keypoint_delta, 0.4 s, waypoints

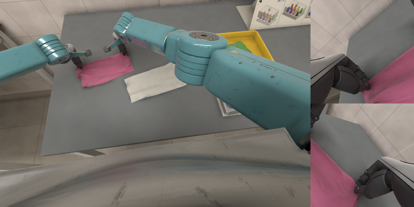R -147 530 499, 1 100 0, -44 0 90, 0, tips 15 39 125, 21 51 125, 4 47 125. L -333 529 422, -1 100 1, 44 1 -90, 0, tips 16 -39 126, 21 -52 126, 8 -51 127. Base. Head -9 66. Camera 547, 0 91 41, 100 0 0

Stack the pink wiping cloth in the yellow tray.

R503482496499500500499500500t504533484i498479489m501490494 L502482496t503464482i499521489m496514492 B500499500 E500500
